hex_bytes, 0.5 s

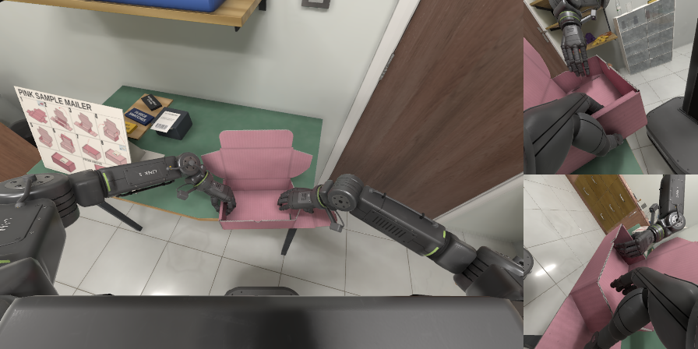R 108 599 266, 3 98 18, -99 0 16, 81, tips 13 -11 103, 17 87 105, 3 89 106, -10 90 102, -23 88 86. L -125 630 271, -1 94 -34, -100 0 2, 5, tips 14 -30 104, 17 -48 104, 4 -48 104, -10 -47 102, -23 -48 91. Base. Head 0 56. Camera 1437, 0 83 56, 100 0 0

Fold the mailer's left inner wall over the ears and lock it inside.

851AB47F9802935924000800800800800800800800800800800800800800800800800800800800800800FFF81680F80A8008008007F380E7FC800800800800800800800800800800800
